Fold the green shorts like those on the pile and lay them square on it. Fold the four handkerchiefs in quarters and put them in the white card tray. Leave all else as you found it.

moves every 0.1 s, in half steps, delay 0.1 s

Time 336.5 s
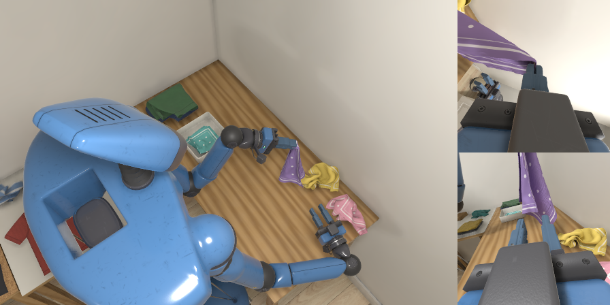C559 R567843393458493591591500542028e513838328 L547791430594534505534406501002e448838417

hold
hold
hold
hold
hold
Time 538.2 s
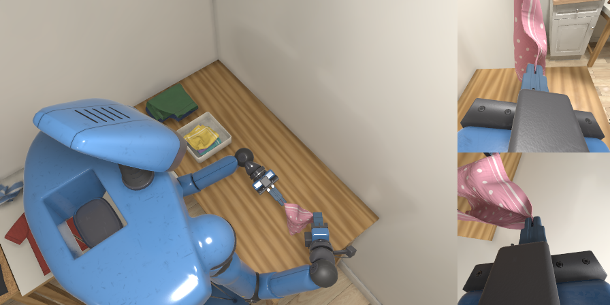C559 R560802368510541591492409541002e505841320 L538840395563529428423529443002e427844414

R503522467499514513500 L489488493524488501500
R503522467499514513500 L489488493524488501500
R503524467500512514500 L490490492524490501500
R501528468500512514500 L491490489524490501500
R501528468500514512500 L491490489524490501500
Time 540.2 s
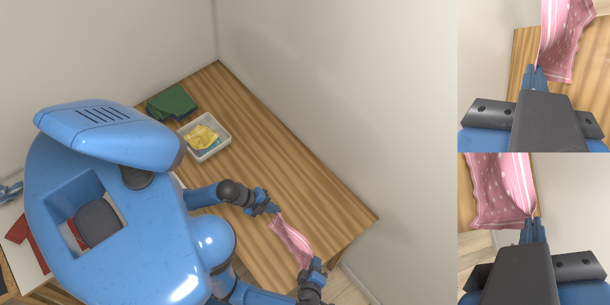C559 R560830340530549582547418533002e482845321 L531830384575566496439567458002e429844405

hold
hold
hold
hold
hold
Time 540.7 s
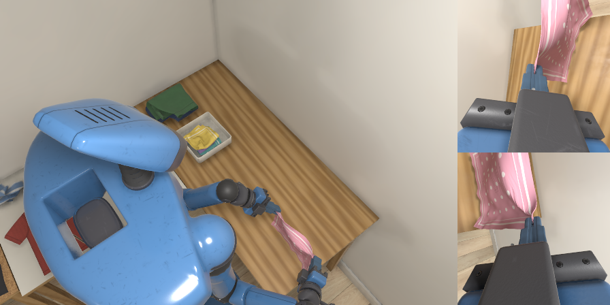C559 R560830340530549582547418533002e482845321 L531830384575566496439567458002e429844405

hold
hold
hold
hold
hold
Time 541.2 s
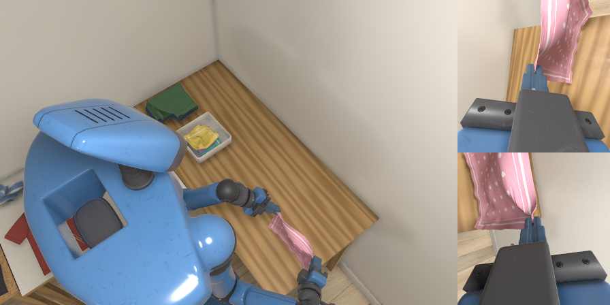C559 R560830340530549582547418533002e482845321 L531830384575566496439567458002e429844405

hold
hold
hold
R502500499 L499502498
R502502496 L499504498
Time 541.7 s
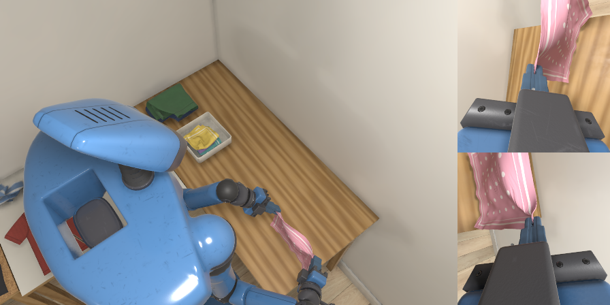C559 R560830340530549582547418533002e482845321 L531830384575566496439567458002e429844405

R503504493499500503500 L499504498
R505506492 L498506497
R505506492 L498508497
R502506492 L499506498
R501506494498500501500 L499504498
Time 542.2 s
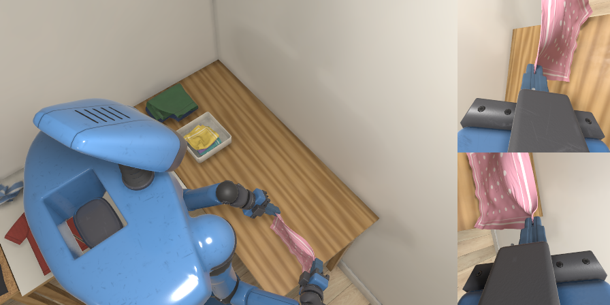C559 R561832338529550582548418533002e483845320 L531832384575566496439567458002e428844405

R502504496 L499504498
hold
hold
hold
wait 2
R500502496498500501500 L501502497
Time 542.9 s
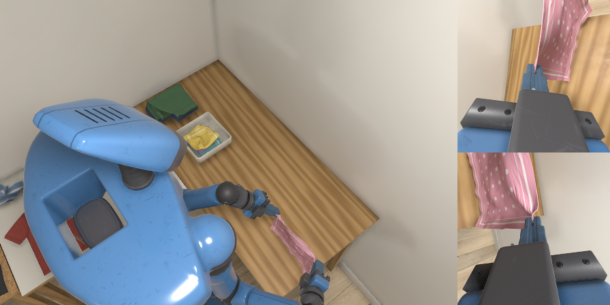C559 R562832337529551581548419534002e484845320 L530832383575566496439567458002e427844405

R501506490498500504500 L503504493
R504516491498500504500 L505514492
R507524493498500504500 L506522491
R510522496 L508522495
R514518503 L511518502
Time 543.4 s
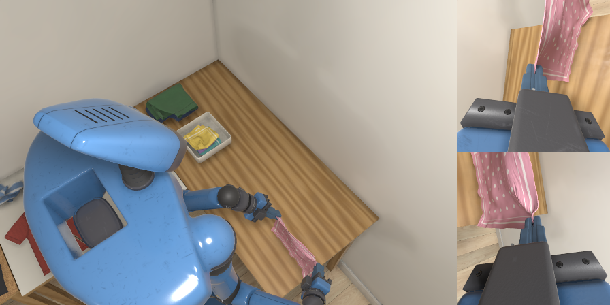C559 R563836336527553580550421535002e485845320 L532836382575566496439567458002e426844405

R532516520496500505500 L529516520498502501500
R553516535494502509500 L550518534498500504500
R563520543492502510500 L562520541498500504500
R564522545490500511500 L563522543498500504500
R562528541491500513500 L557528542497500502500
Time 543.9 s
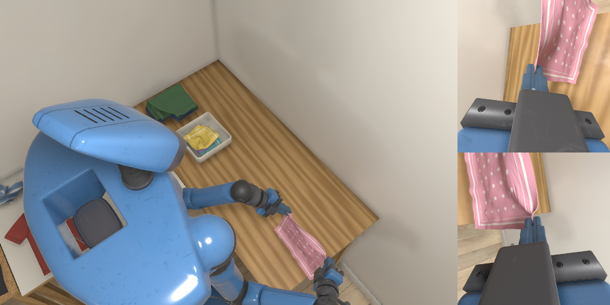C559 R575842343524559577555426539002e491844319 L544841389574567494437565457002e432843406

R557536537493502511500 L552536538497500502500
R550540534494502509500 L549540535499500503500
R546542532494500506500 L545542533499500503500
R543544530494500506500 L540542529498500504500
R538542526495502508500 L536542527498500504500
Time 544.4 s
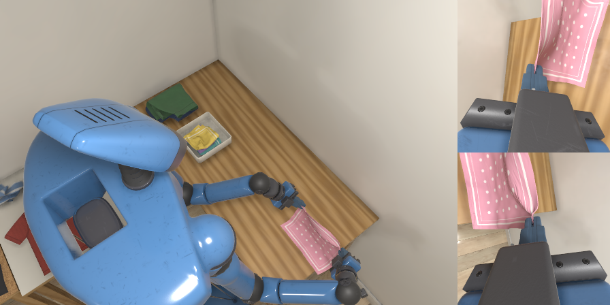C559 R590853354518565574562434543002e504841320 L558852399571570493435562456002e441841408

R533538522496502505500 L531538523497500502500
R528536518497500502500 L526534519497498502500
R520528513498500501500 L519528514
R513520509 L511522510501500502500
R505512504 L506510506
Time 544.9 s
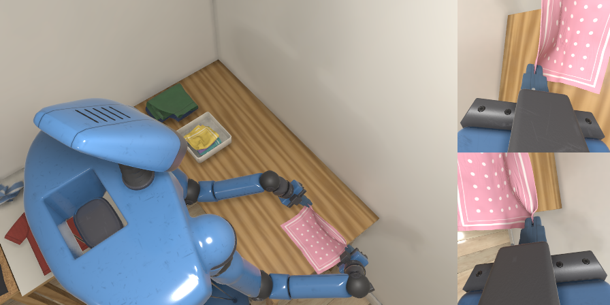C559 R598863359515568572564438545002e510839321 L565862405570571492434559454002e447839410

R501502502
hold
hold
hold
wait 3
R497506499 L498506501
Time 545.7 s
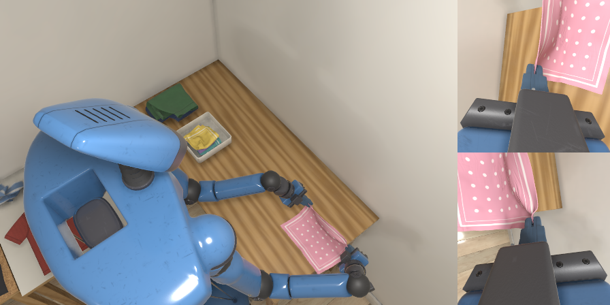C559 R598863359516568572564438545002e510839321 L566863405569572492434559454002e447839410

R494514499 L498514501500502500500
R489522498500502500500 L497524502
R486528497500504500500 L495530503500502500500
R486530497 L492530503
R485528495 L490530499502502499500
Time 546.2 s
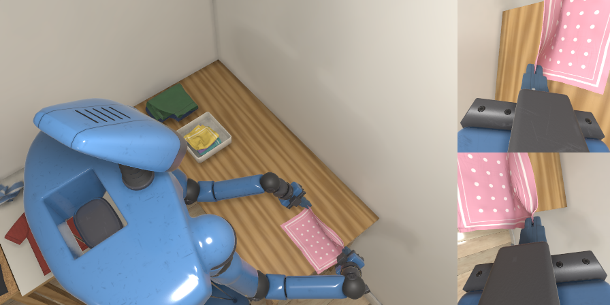C559 R596869359517568571565438544002e507840321 L565869406569572491433559455002e446839410

R482528495 L486528497501502497500
R481526493 L482526495
R481526493502502499500 L481526493
R483526492 L480526491502500499500
R480524491501500497500 L480524491
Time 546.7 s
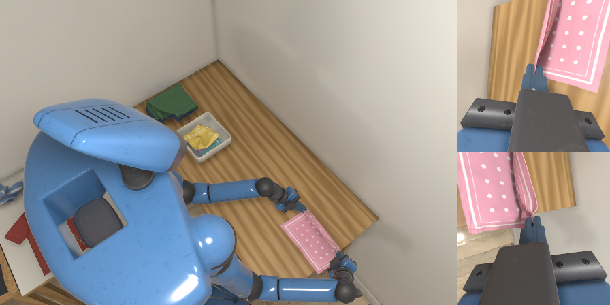C559 R591877357518567572565437543002e502842321 L561877404570571490433560456002e441841410

R477522491502500496500 L479522490502500499500
R477522491502500496500 L479520490
R478520488502500496500 L476520489501500497500
R478520488502500496500 L476520489
R476520489502500496500 L476520489
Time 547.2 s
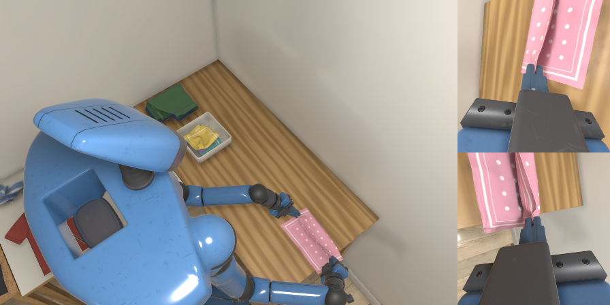C559 R585883354520565573563434541002e495843321 L555883402571570491434561457002e434843409

R476518489 L478518488502500499500
R477518486502500496500 L475518487
R476516484 L476518484501500497500
R474516486502500496500 L477516486
R481512488 L481512488
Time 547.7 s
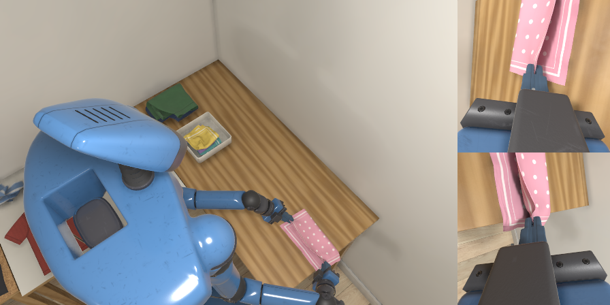C559 R578888351522563574561431540002e488844321 L548888398572569492435563457002e427844409

R486508492 L486508492502502499500
L493504497
R499502498
L500500500
hold
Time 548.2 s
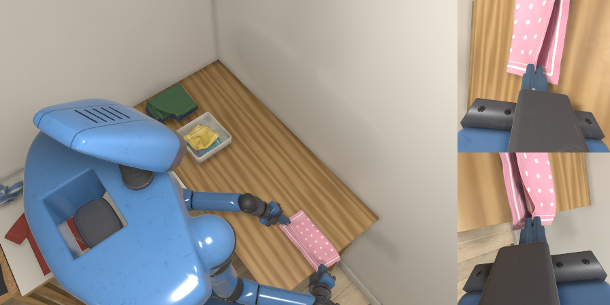C559 R576890349523562575560431540002e485845322 L546890397572568492435563458002e424844409

hold
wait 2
R501498502502500499538 L500498500500500500532
hold
R500496500500500500500 L500496500
R499494498 L499496498
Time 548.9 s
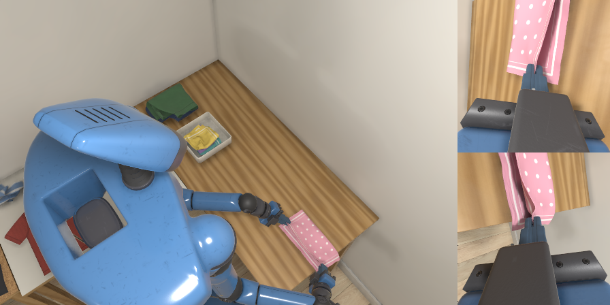C559 R576890349523562575560430539002e485845322 L546890396572569492435563458003e424844409

R496496498 L496496498
R491498494 L490496495
R478498481 L474498488
R465496468 L458496482
R465484460 L452484481
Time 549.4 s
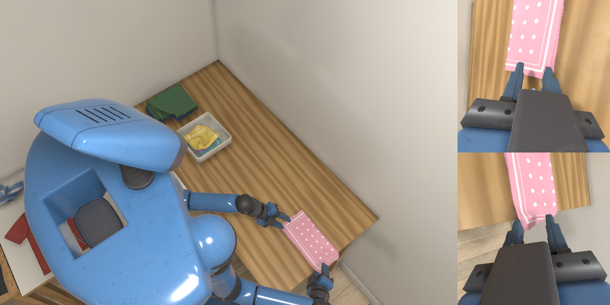C559 R573889346523562575560430539040e483845322 L542889395572569492435563458034e421845409

R472476463 L455478486
R484484479 L474486493
L493496500
hold
hold
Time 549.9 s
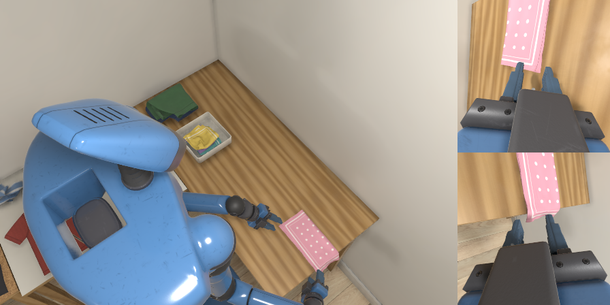C559 R567886340523562575560430539040e479845323 L534886392572568492435563458034e413845410

hold
hold
R499498498
R499498498
hold
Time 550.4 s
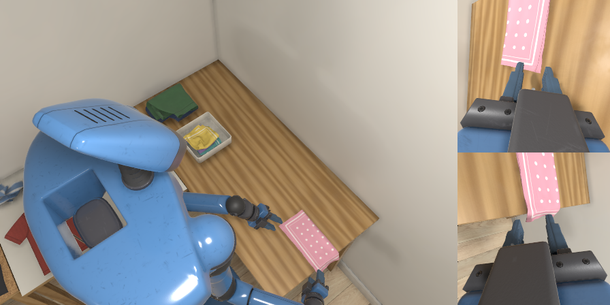C559 R568885340523562575560430539040e479845323 L534886392572569492435563458034e413845410

hold
R503500501499504506520 L495496508499496503496
R504502500497508514500 L487492517499494506500
R508502497496512524500 L482488528497492507500
R511502498497516528500 L480486536498490508500
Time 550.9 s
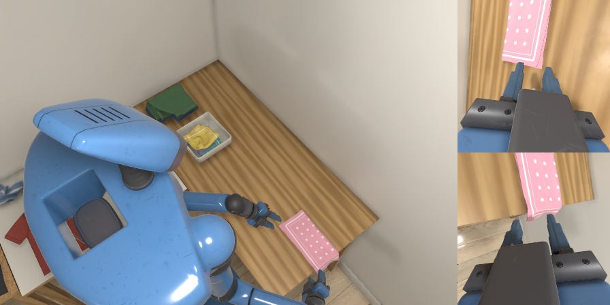C559 R568886340521565573567436538051e480845323 L533884395571570493435561455034e412845410

R513502499495518529500 L478486540499490510500
R513504499494518532500 L478486540498490511500
R512504497496518531500 L479484537496488509500
R511502498495518529500 L479484537499488510500
R511502498493518530500 L478486540499490510500
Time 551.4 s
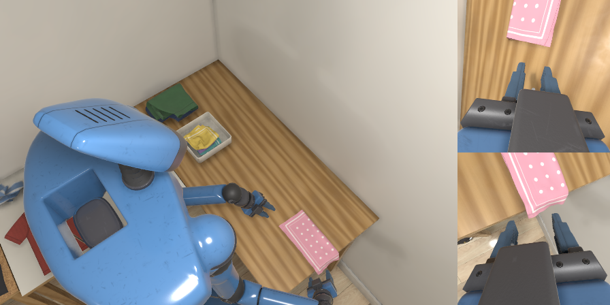C559 R572887339513573567588460526060e486845321 L527880406564577499435554447030e409845410

R511502498494518532500 L476486541498490511500
R511502498496518531500 L477484538498488511500
R511502498495518529500 L479484537499488510500
R511502498495518529500 L478486540499490510500
R512500500495518529500 L478484540496490509500
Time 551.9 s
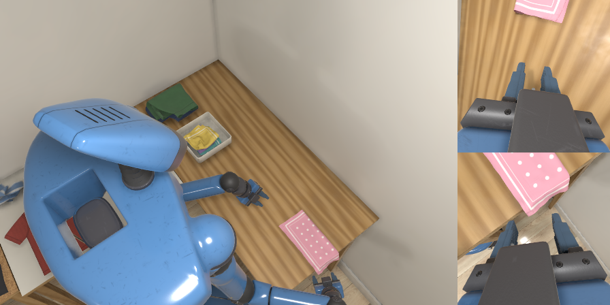C559 R575888339502578562599489511060e495843319 L520876417556583504435547440030e409845409

R512500500496518531500 L477484538496488509500
R509500499496518531500 L477484538499488510500
R509502499495518529500 L476486541499490510500
R510502501495518529500 L472486546499490510500
R508504505496516527500 L463492561498488511500
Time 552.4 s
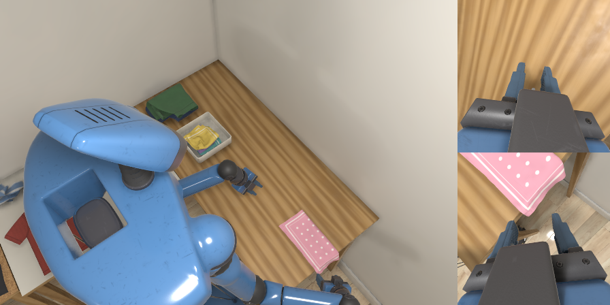C559 R578888339489580559598519493060e505841318 L513872428548587507438539432030e410845409

R506508510496514524500 L454498577498488511500
R506508513497512521500 L448500583499488510500
R504508514497512521500 L447500584498488511500
R504508514495512522500 L448500585498488511500
R506508513495512522500 L448500585500488512500
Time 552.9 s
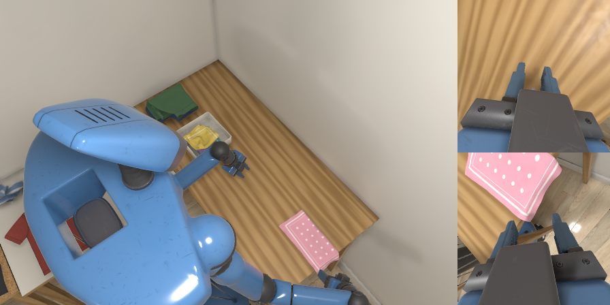C559 R579890342478578559589540479060e512838318 L500871450538592509443531424030e411845408

R508508512497514521500 L448500583500490512500
R506508513497514521500 L449500584498488511500
R504508514497512521500 L448500585498488511500
R504508514497512521500 L447500584499488513500
R506508513497514521500 L447500584499488513500
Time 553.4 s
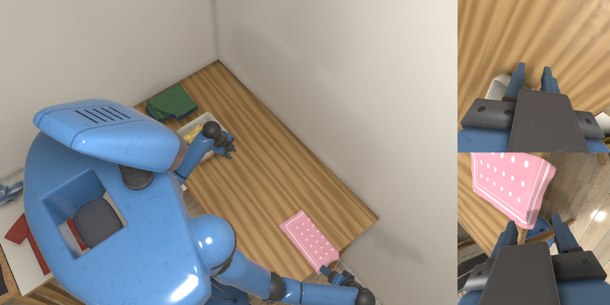C559 R581893345469575559576557467060e520835319 L485871473527596510448524418030e417845413

R508508512497514521500 L448498585500488512500
R506508513497512521500 L449498584500488512500
R506506513495512522500 L448498583498488511500
R506506513495514522500 L447500584498490511500
R506508513497514521500 L448500585499488513500
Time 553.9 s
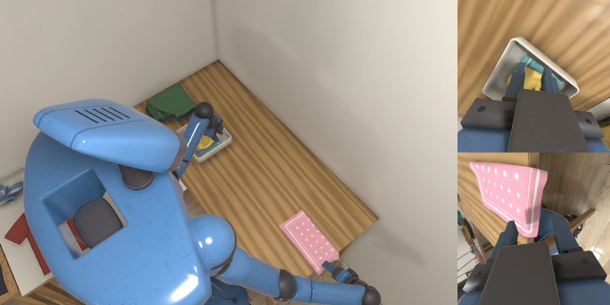C559 R583895349462569561557570456060e529829319 L471871497516598511456517412030e423843425

R506508513497512521500 L447498584499488513500
R506506513497512521500 L449496580499490510500
R506506510497510518500 L460498563500492507500
R504504507498508511500 L472498546500492507500
R502500503499504506500 L484498524
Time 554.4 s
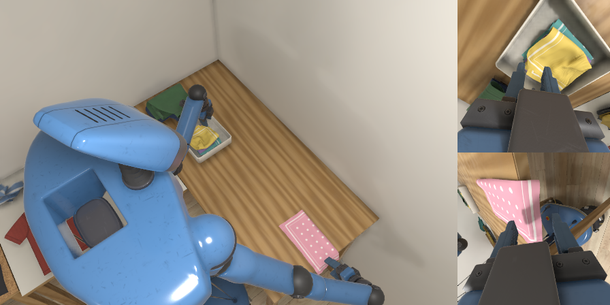C559 R584897353456563564537577449060e542819319 L457871518505599510464511407030e426838442

hold
hold
hold
hold
hold
L499516503
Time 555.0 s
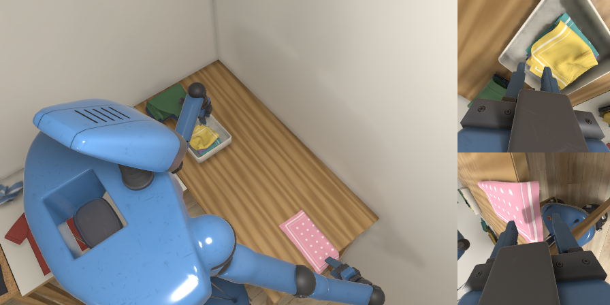C559 R584897353456563564536578448060e543818319 L456871519504599510464511407030e427838443

L499534506500498500500
L499548510
L498556511498498501500
L498556511497496499500
L498552511
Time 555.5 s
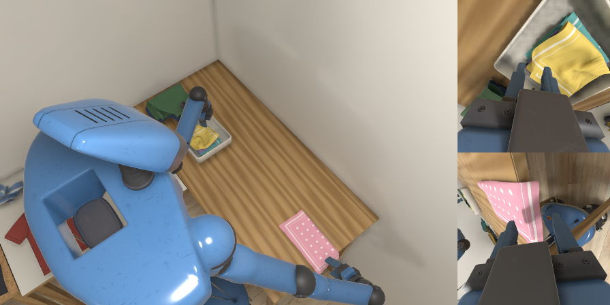C559 R584897353456563564536578448060e543818319 L456881521504599509465510407030e426838442

L498542508500498500500
L499528506
L499512503
hold
hold
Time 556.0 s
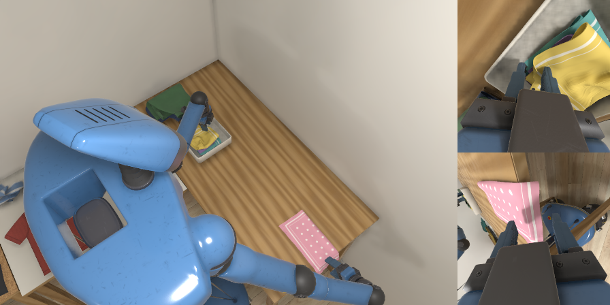C559 R584897353456563564536578448060e543818319 L456891523504600508467509406030e426838443

L500502500500500500470
L501504497
hold
hold
hold
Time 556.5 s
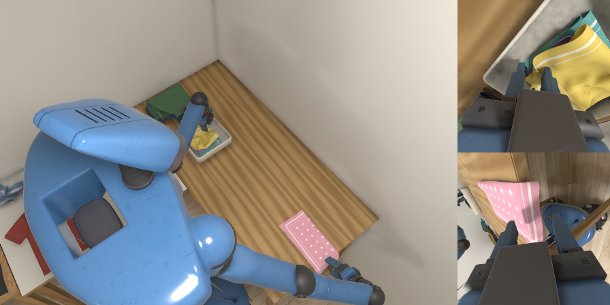C559 R584897353456563564536578448060e543818319 L456891523504600509467509406025e426838443

hold
hold
hold
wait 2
L498496501497500502500
L497494502494498502500
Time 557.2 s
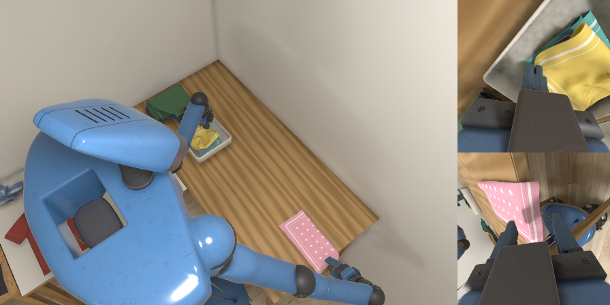C559 R584897353456563564536578448060e543818319 L456891523504600508467509406002e426838443

L496492505490498504500
L493492504486498504500
L490494506484498505500
L487498506484498505500
L487498506485498507500
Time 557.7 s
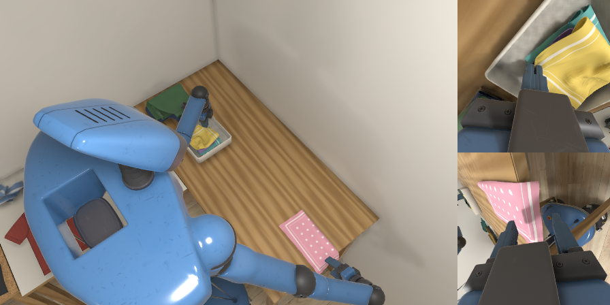C559 R584897353456563564536578448060e543818319 L454890524500600497469497405002e428834450

L490500506485500507500
L490502506486500504500
L490502506486498504500
L490502504489498505500
L495502503
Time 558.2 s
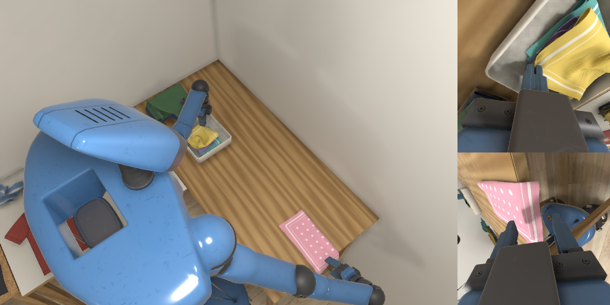C559 R584897353456563564536578448060e543818319 L451890526495598483471482406002e430829459

L498502501498500501500
hold
hold
hold
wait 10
R497500502500502500515 L498498501500500500511
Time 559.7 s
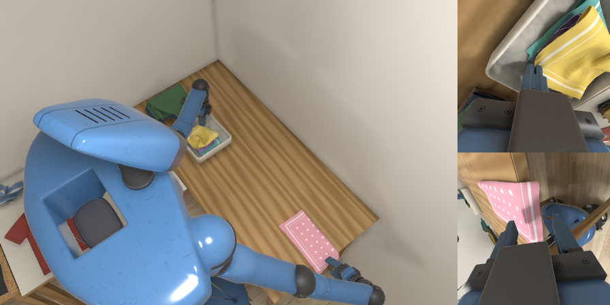C559 R584897353456563564536578448060e543818319 L451891526494598481471480406002e430827461

R493502504500504500500
R487508513 L502500503
R484512520 L504500507
R483512525 L506496510
R481512526 L508492509
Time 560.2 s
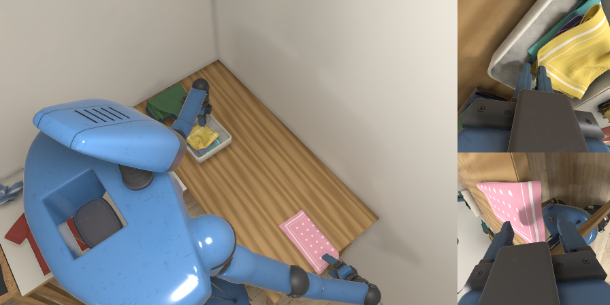C559 R582899355457563565535578448075e538822320 L451890527494598481471480406013e430827462

R483508525 L509482506502508496500
R483502522 L508470502506516491500
R489496512 L512458492511522488500
R497492502 L517450482513526487500
R504488495 L525448472513528487500
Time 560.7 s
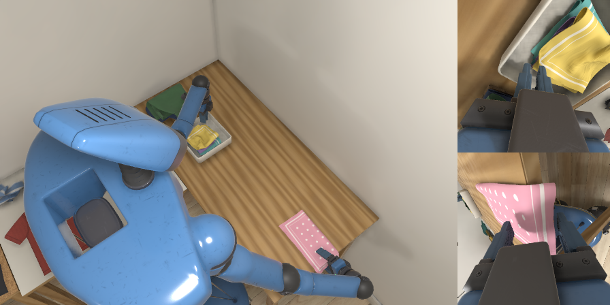C559 R578900362457563564535578448075e532827323 L454884528498599487460487409013e430828460

R506484491 L532450465513528487500
R506480491 L541460453513528487500
R505476492 L549472443511528488500
R503474493 L557482433510526486500
R502476496 L561490428510524486500
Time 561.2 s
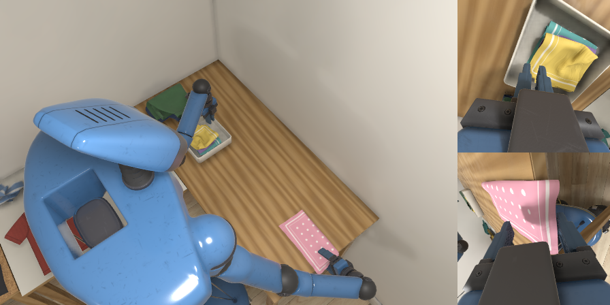C559 R579896360457563565535578448075e530828322 L464872517508600499436504423013e429836446

R499476498 L562498425508520490500
R498478501 L560500424507516493500
R499480503 L557502421506514494500
R499484503 L552504425505512492500
R498492501 L543504437503508493500
